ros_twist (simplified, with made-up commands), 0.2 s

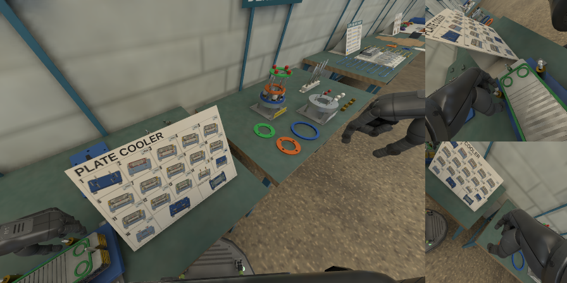R 264 -329 313, 0 0 -100, 70 71 0, 25, tips 15 19 124, 15 74 125, 6 43 74, -10 40 66, -22 39 60. L 161 373 82, -1 -1 -100, -57 82 -1, 25, tips 15 -19 125, 15 -74 126, 6 -44 74, -10 -40 66, -22 -39 59. Base. Head -3 46. Camera 85 -4 538, 67 -3 -74, -5 -100 0

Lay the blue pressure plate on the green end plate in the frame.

right_twist: {linear: {x: 0.000, y: 0.000, z: 0.000}, angular: {x: 0.00, y: 0.00, z: 0.00}}
right_gripper: {position: 0.024}
right_thumb: {thumb_x: 0.000, thumb_y: 0.000, thumb_z: 0.000}
right_index: {index_x: 0.000, index_y: 0.000, index_z: 0.000}
right_middle: {middle_x: 0.000, middle_y: 0.000, middle_z: 0.000}
right_ring: {ring_x: 0.000, ring_y: 0.000, ring_z: 0.000}
right_little: {little_x: 0.000, little_y: 0.000, little_z: 0.000}
left_twist: {linear: {x: 0.001, y: 0.000, z: 0.124}, angular: {x: -0.04, y: -0.01, z: -0.04}}
left_gripper: {position: 0.025}
left_thumb: {thumb_x: 0.000, thumb_y: 0.000, thumb_z: 0.000}
left_index: {index_x: 0.000, index_y: 0.000, index_z: 0.000}
left_middle: {middle_x: 0.000, middle_y: 0.000, middle_z: 0.000}
left_ring: {ring_x: 0.000, ring_y: 0.000, ring_z: 0.000}
left_little: {little_x: 0.000, little_y: 0.000, little_z: 0.000}
cmd_vel: {linear: {x: 0.000, y: 0.000}, angular: {z: 0.00}}
head: {pan: 0.00, tilt: 0.00}
